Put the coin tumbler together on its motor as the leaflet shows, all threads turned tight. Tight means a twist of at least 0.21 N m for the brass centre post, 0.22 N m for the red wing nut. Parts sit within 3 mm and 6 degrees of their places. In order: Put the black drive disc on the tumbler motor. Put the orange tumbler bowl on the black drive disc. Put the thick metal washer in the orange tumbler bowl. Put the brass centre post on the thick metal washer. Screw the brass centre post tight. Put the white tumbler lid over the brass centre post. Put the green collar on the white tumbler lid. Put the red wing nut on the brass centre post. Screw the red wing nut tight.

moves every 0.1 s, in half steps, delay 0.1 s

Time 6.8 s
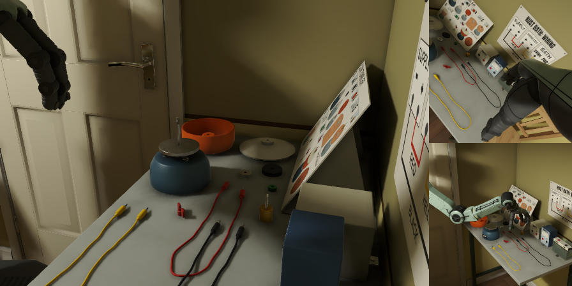C523 R432534374500600500600500502115t519487648i527625649m505626650r484626645e365512437

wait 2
Ri501500500m501500500r500488501
Ri502500500m502500500r500451492
Ri503500500m502500500r502429465
Rm502500500r503438437
Rr503470443
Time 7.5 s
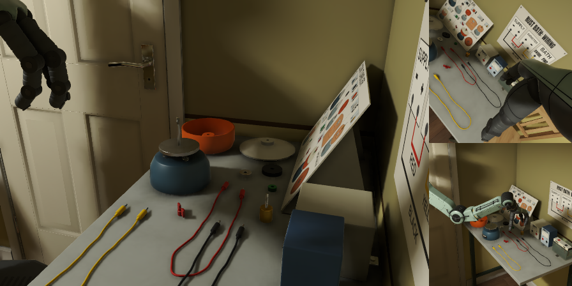C523 R432534374500600500600500502115t519487648i529625649m507626650r483578637e365512437

hold
Rr500500491
Ri500499500r500500498
R502500510t500504501i500494501m500496500
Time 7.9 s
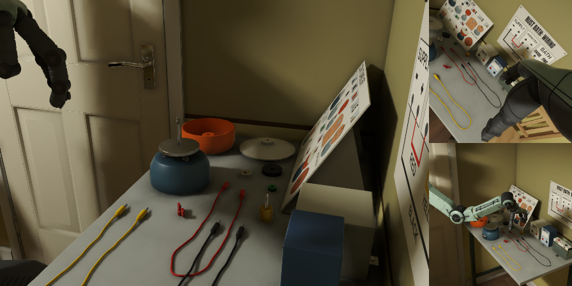C523 R432534374500600500600500501115t519487647i530625649m508626650r486548581e365512437

R505502524t500507501i500491501m500493500
R510504539500496500500t500510501i500489500m500490500
R514504553500492500500t500510500i500489500m500489500
R519504566500488500500t500511500i501489500m500489500
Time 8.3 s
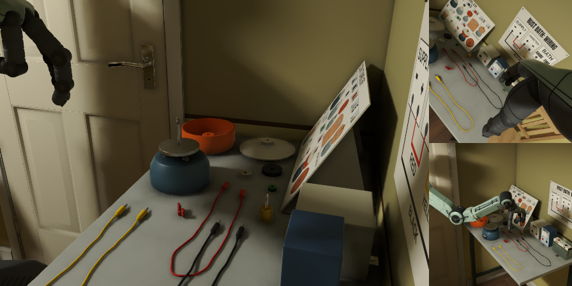C523 R433535378500600500600500503104t520494649i530615650m508619650r486548580e365515440

R519508577500486500500t500511500i501490500m500489500
R522508585501484501500t500511500i500489500m500489500
R524508592501482501500t500511500i500496500m500489500
R526508597500482500500t500504500i500495500m500495500
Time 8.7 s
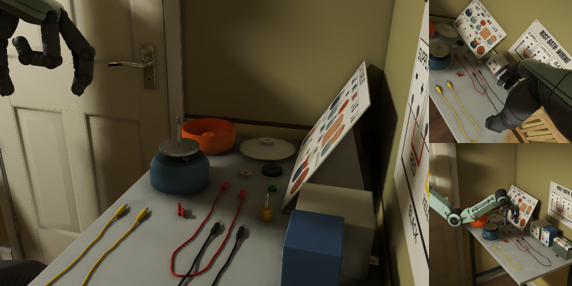C523 R437536395500600500599500513077t520507649i531602650m508605650r486548580e367523448

R526508599501482501500t500503500i500498500m500496500
R524510598503482500500t500501500
R525510594503482500500t500510499i499495499m500494499r500500497
R522512585501484501500t500502500i500499500m500499500r501500500
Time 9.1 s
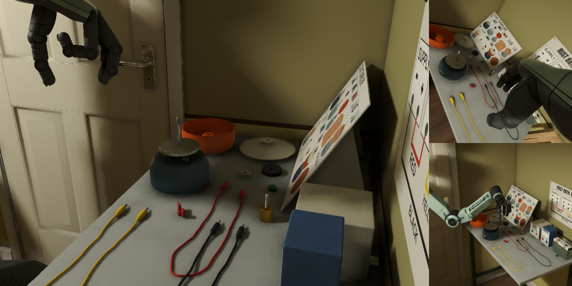C523 R443538417500600499596500526066t520513649i531598650m508599650r486548580e369529458

R519512577501486501500t500506500i500497500m500497500r500500499
R516512566501488499500t500497500i500502500m500502500r500500501
R515512555501492499500
R510514542i500502500r500500501
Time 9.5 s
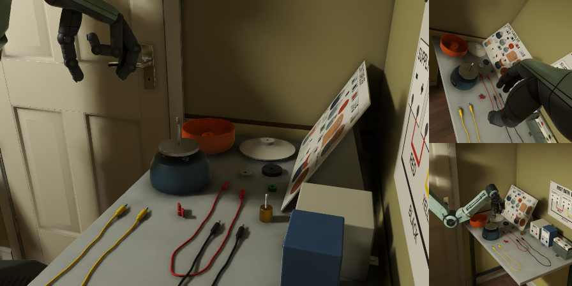C523 R447541434500600499593500537058t520518649i531595650m508596650r487548579e370534467

R507514528501498501500
R504510517
R502506507
hold
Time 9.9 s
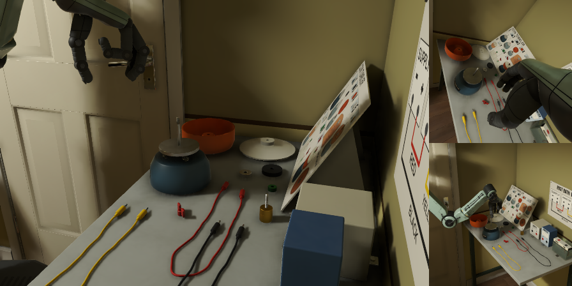C523 R448543441500600500592501539063t520515648i531597650m508597649r487548580e370536471

hold
hold
B503500496
B512500487
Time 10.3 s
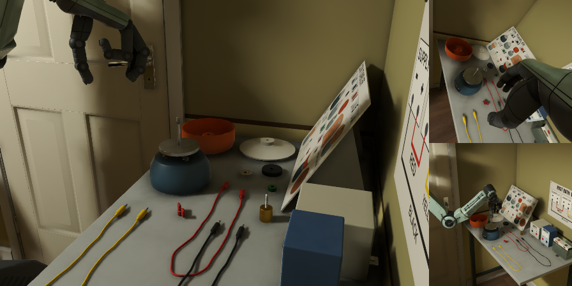C523 R448544441500600500592500539063t520515648i531597650m508597649r487548580e370536471

B524499474
R506504497 B535499462
B544498454
B550498447
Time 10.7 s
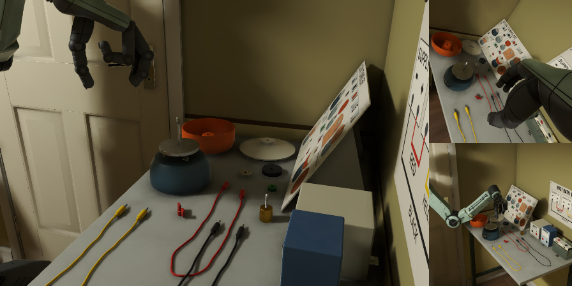C523 R453543428500600500595500530063t520515648i531597650m508597649r487548580e376536466

R500500497 B553497444
B553497442
B551497445
B546498452
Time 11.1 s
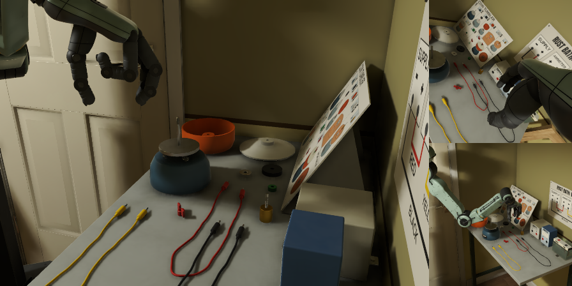C523 R460544401500600500599500513063t520515648i531597650m508597649r487548580e390536453

R500500500 B539498460
B529499470
B517499482
R497496506
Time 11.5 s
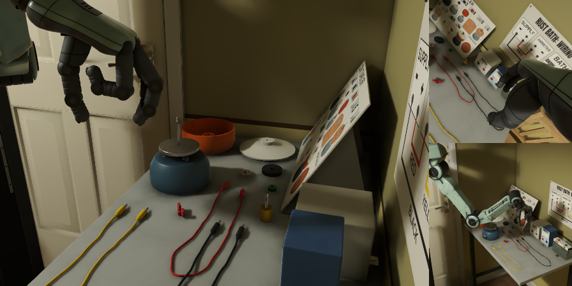C523 R463544383499600500600501502063t520515648i531597650m508597649r487548580e400536441

hold
hold
R500500500
hold
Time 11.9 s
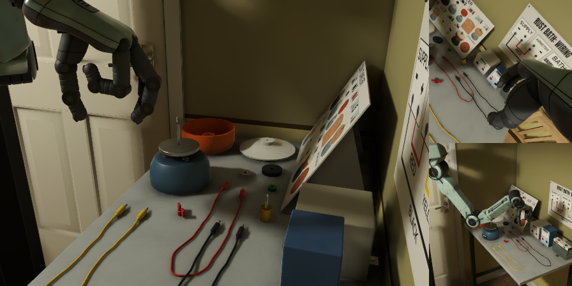C523 R462543384500600500600500501063t520515648i531597650m508597649r487548580e401536440

hold
hold
hold
hold
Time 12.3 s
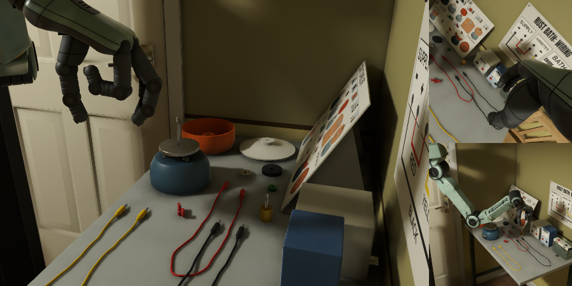C523 R462544383500600500600500501063t520515648i531597650m508597649r487548580e401536440

hold
R509508511 B500500500
R518514525
R527520538500498500500
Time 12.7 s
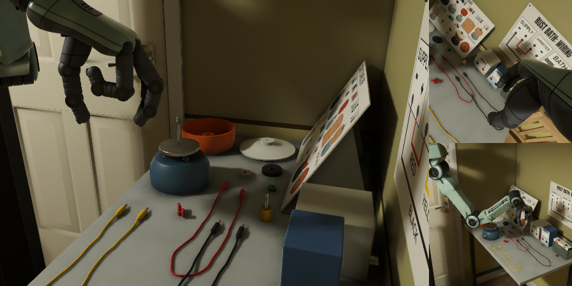C523 R463545385500600500600500501063t520515648i531597650m508597649r487548580e401537441

R533524547500494500500
R541532556500490500500
R548536563500486500500
R553540570500484500500
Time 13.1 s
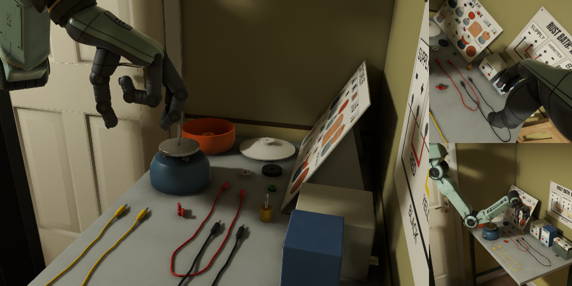C523 R471551396499600500600501507063t520515648i531597650m508597649r487548580e402540448

R556542575500484500500
R556544578501484499500
R556544578500482497500
R556542575500482497500
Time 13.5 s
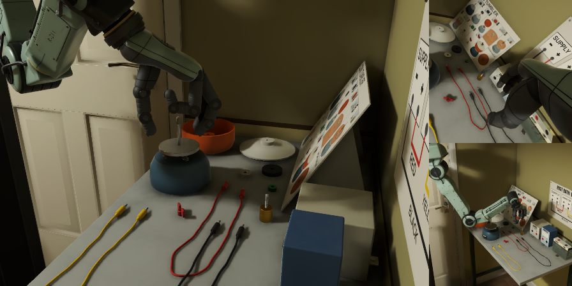C523 R483561413499600500598501519063t520515648i531597650m508597649r487548580e405544457

R556542575501484499500
R557544577501484499500
R557544577500482500500
R556542578500482500500
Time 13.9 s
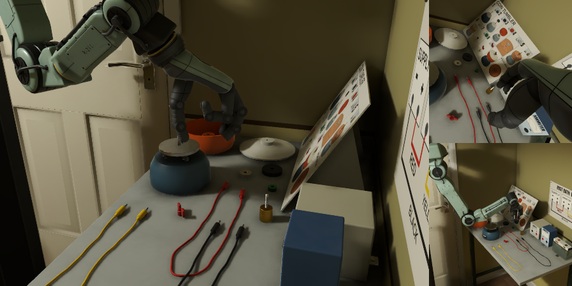C523 R496570430499600500595501532063t520515648i531597650m508597649r487548580e407546465

R557542577500484497500
R556544575500484497500
R556544575501484499500
R557542577501482499500
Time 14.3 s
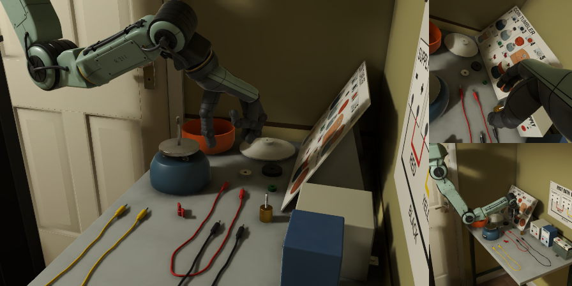C523 R508580448499600499590501544063t520515648i531597650m508597649r487548580e411546471

R557542577500482497500
R556542575500484497500
R556542575501484499500
R557542574501484499500
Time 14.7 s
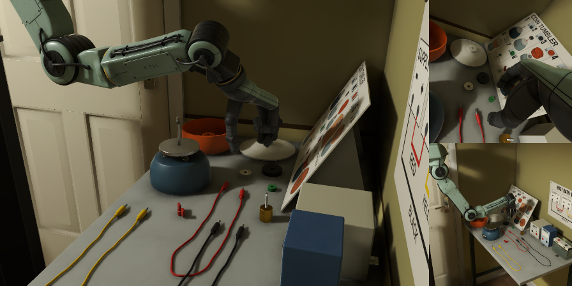C523 R520590465499600500583501556063t520515648i531597650m508597649r487548580e418544475

R554542571500484497500
R548540563500486497500
R542536555503490497500
R535530545
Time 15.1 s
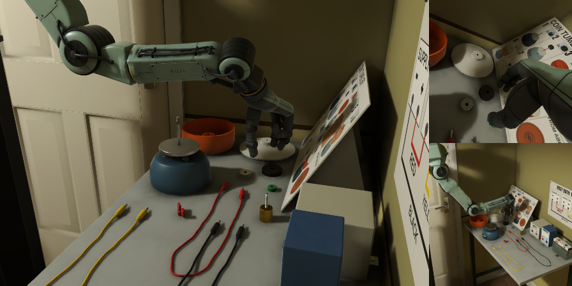C523 R531599480499600500576501565063t520515648i531597650m508597649r487548580e428539479

R529528537500500497500
R522524526
R514520518
R506512508
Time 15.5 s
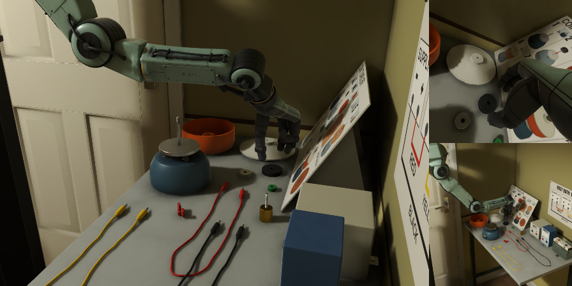C523 R536606488499600500575501566063t520515648i531597650m508597649r487548580e434535481

hold
hold
hold
R497518500
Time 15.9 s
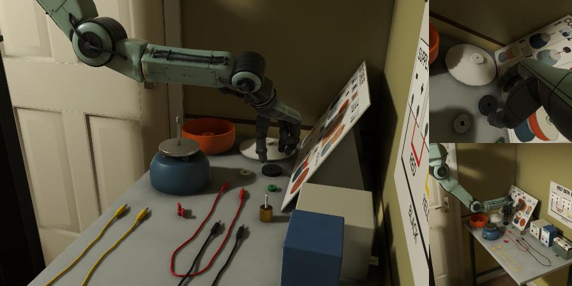C523 R537607489500600500576500566063t520515648i531597650m508597649r487548580e434535482

R496536502
R496538502
R500534500
R500528500
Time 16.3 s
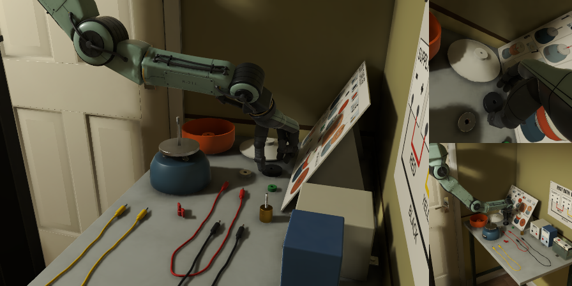C523 R536614489500600500576500566063t520515648i531597650m508597649r487548580e435534481

R499520499
R500510500
R500502500
hold
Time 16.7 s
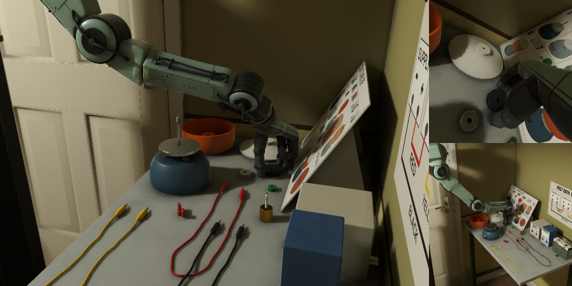C523 R536617489500600500576500566063t520515648i531597650m508597649r487548580e437533481

hold
Rt500504500i500497500m500497500
Rt500506500i500495500m500496500
Rm500496500
Rt500504500i500495500m500496500
Rt500504500i500495500m500496500
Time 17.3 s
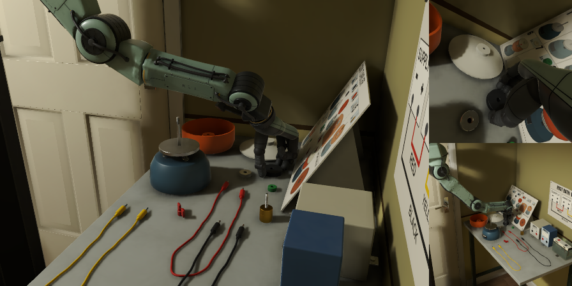C523 R536617489500600500576500565055t520520648i531593650m508594649r487548580e437533481

Ri500495500m500496500
Rt500503500i500495500m500496500
Rt500499500i500501500m500496500
Ri500501500m500496500
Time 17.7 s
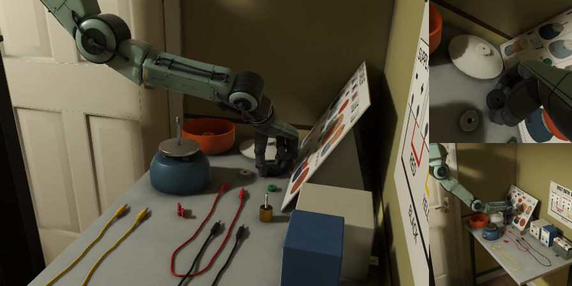C523 R536617489500600500576500565049t520521649i531589650m508589650r487548580e437533481

Rt500504500i500498500m500499500
Rt501513498i499494499m500497499r500500497
Rt501520496i499490498m500494498r500500496
Rt501519496i499490498m500492497
Rt501519497i499489499m500491498r500500496
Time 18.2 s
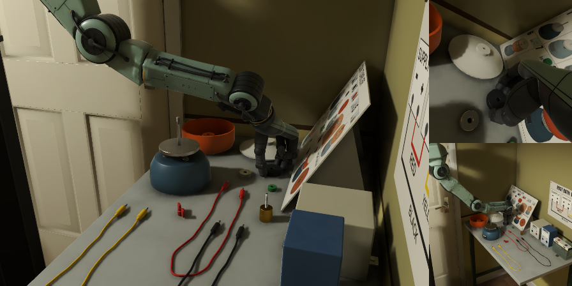C523 R536617489500600500576500565046t520523648i531589650m508588650r487548577e437533481

R500496500t501518497
R500488500i499489498r500500497
R500478500r500501497
R500470500
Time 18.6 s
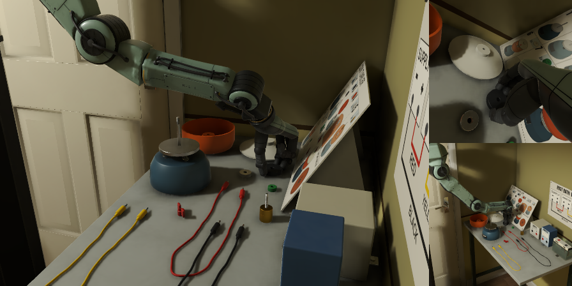C523 R536616489500600500576500565045t520524648i531588650m508588650r487548574e436533481

R500462500r500501497
R500456500500504500500
R497448500r500501497
R494442500501504501500
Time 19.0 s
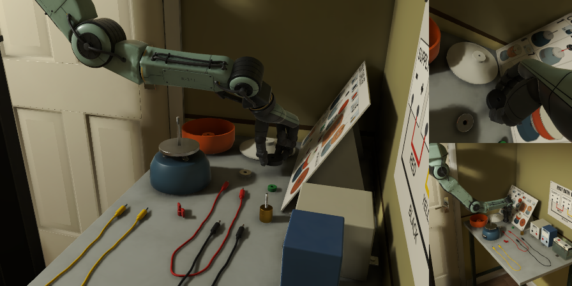C523 R536608489500600500576500565045t520523648i531588650m508587650r487550570e433536482

R491436498501506501500
R487430496500508500500r500502499
R479426497499508501500
R469420496500508503500
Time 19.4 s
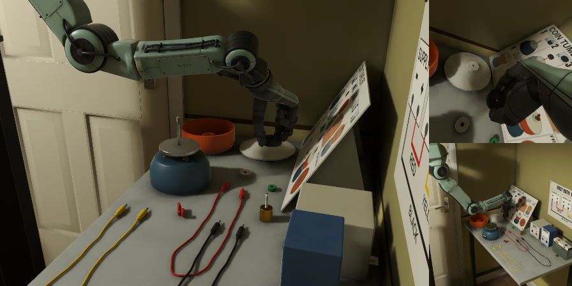C523 R534594488501600500579499561045t520523648i531588650m508587650r487551568e428539483

R454422491501508501500
R439428487501508501500
R423440486500508503500
R412454484500508503500
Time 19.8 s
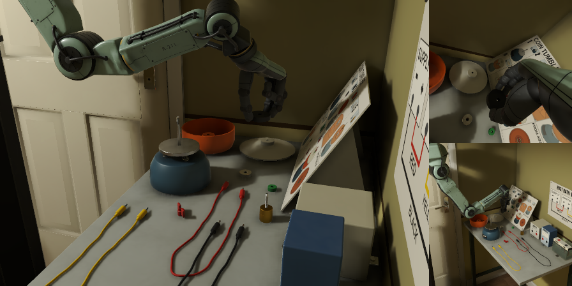C523 R524577486501600500583499556045t520523648i531588650m508587650r487552567e421543483

R404472483500508503500
R402488483500508503500
R404496483500510503500
R412498484500508503500
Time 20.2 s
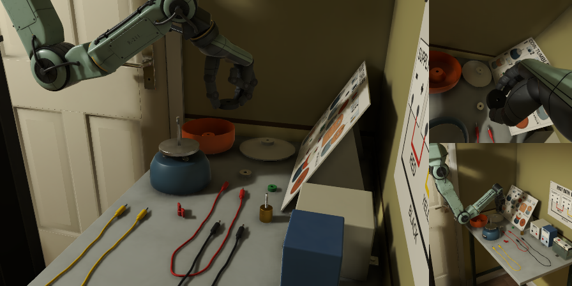C523 R504569482501600500587499550045t520523648i531588650m508587650r487552567e405550485

R420502484500506503500
R429504486500506503500
R439506490500504503500
R450508492
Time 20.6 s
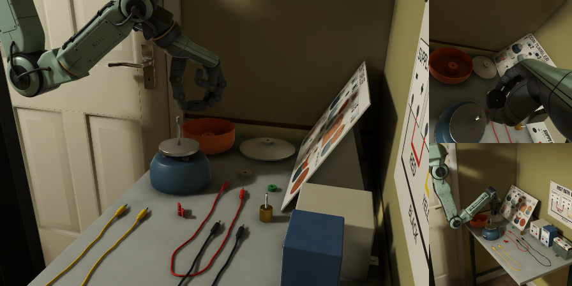C523 R486569479501600500590499545045t520523648i531588650m508587650r487552567e390554487

R460510493
R473512494
R484512496
hold
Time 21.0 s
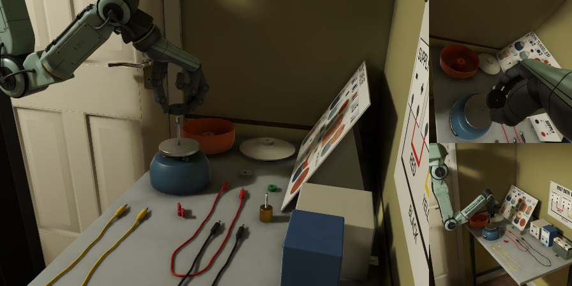C523 R477571477501600500590499544045t520523648i531588650m508587650r487552567e383555490

hold
hold
R501502501
R501504501
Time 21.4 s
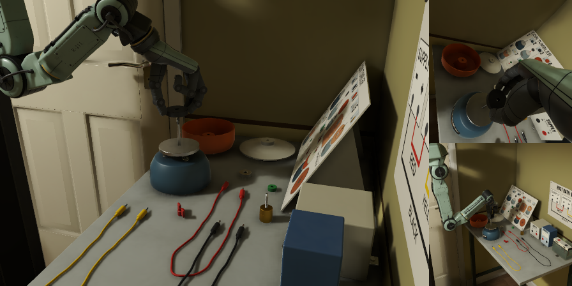C523 R476572477500600500590500544045t520523648i531588650m508587650r487552567e382555490

R503506503
R503508503
R503510500
R501508499
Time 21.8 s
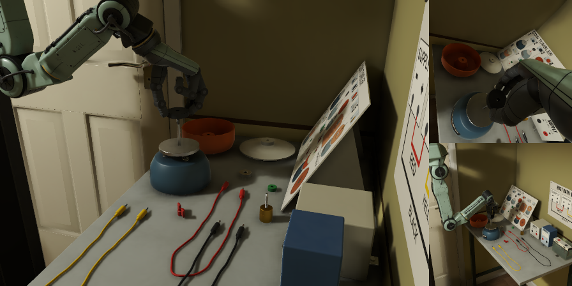C523 R477573477500600500590500544045t520523648i531588650m508587650r487552567e382555490

R500508500
R499508501
R500508500
hold
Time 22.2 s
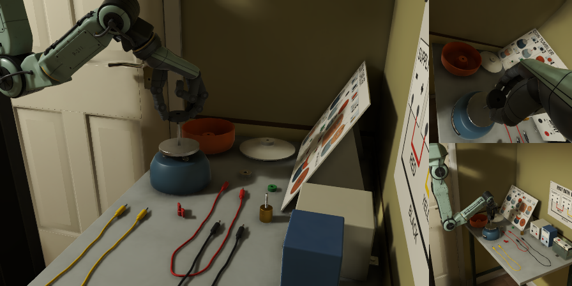C523 R477575477500600500590500544045t520523648i531588650m508587650r487552567e381555491

hold
hold
R500514500
R500528500
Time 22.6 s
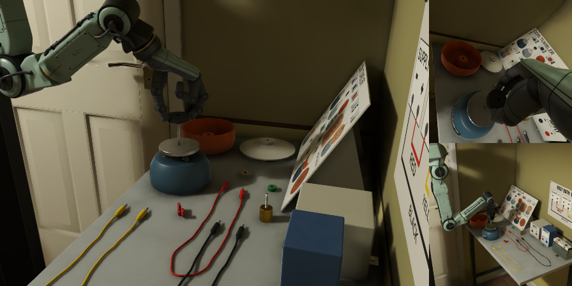C523 R477576477500600500590500544045t520523649i531588650m508587650r487552567e381555491

R500538500
R500540500
R499538499
R497534500
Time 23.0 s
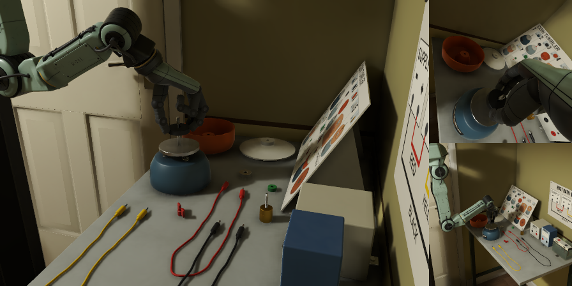C523 R477584477500600500590500544045t520523649i531588650m508587650r487552567e378555492

R499530501
R500526500
R500518500
R500514500t502515498i499493499m500494498
